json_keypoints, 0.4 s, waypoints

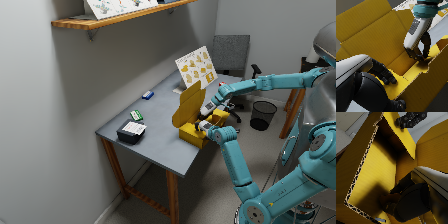R 582 -85 23, 27 -17 -95, 50 86 -1, 0, tips 14 41 123, 19 54 123, 2 51 125. L 504 83 75, 23 -29 -93, -87 36 -33, 43, tips 16 -22 124, 21 -74 125, 4 -86 125. Base. Camera 260 734 734, 47 -65 -60, -83 -55 -5
{"right": {"points": [549.0, -64.9, 137.2, 576.5, -93.9, 23.6, 586.5, -76.6, 23.4], "thumb": [13.8, 40.9, 122.6], "index": [19.1, 53.6, 123.2], "middle": [2.1, 50.9, 124.5]}, "left": {"points": [477.1, 117.2, 186.9, 476.8, 93.9, 65.0, 531.8, 71.2, 85.5], "thumb": [15.8, -22.2, 123.7], "index": [21.1, -73.9, 124.9], "middle": [4.0, -86.4, 125.0]}, "base": [0.0, 0.0, 0.000]}

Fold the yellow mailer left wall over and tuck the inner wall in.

{"right": {"points": [548.6, -63.6, 134.3, 575.9, -92.9, 20.7, 585.9, -75.6, 20.4], "thumb": [13.6, 67.1, 109.6], "index": [19.3, 36.9, 115.2], "middle": [5.3, 38.3, 117.5]}, "left": {"points": [501.4, 103.6, 184.0, 498.8, 86.3, 64.8, 517.7, 76.7, 67.7], "thumb": [17.4, -46.6, 117.2], "index": [20.3, -56.0, 121.4], "middle": [4.1, -71.1, 123.4]}, "base": [-0.1, 0.0, 0.000]}
